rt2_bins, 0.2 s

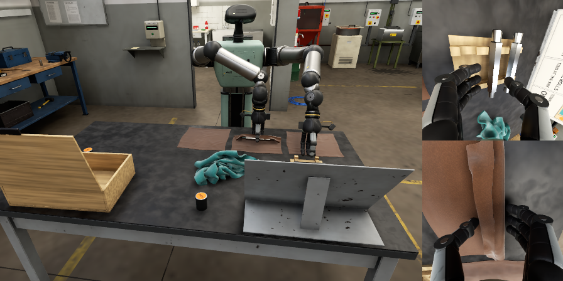R 541 99 24, 0 0 -100, -99 12 0, 50, tips 0 -35 145, 23 33 147, 0 33 147, -23 33 146. L 806 295 78, 44 -5 -89, 89 -9 45, 42, tips 0 31 145, 23 -29 147, 0 -29 147, -23 -29 146. Base. Camera 1820 -47 666, -88 -7 -46, -6 100 -3

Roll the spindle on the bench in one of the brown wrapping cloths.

0 130 128 128 128 128 128 154 128 128 128 128 128 128 128 128 128 128 128 128 128 128 128 128 128 128 171 128 128 128 128 128 128 128 128 128 128 128 128 128 128 128
